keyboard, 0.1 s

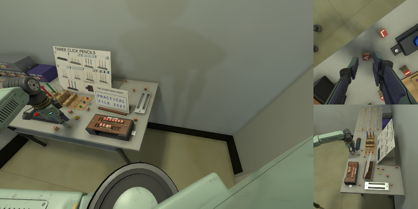R -496 510 325, 0 100 0, -70 0 72, 30. Base. Camera 1345, 0 75 66, 100 0 0

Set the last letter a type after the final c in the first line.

> a1 f7
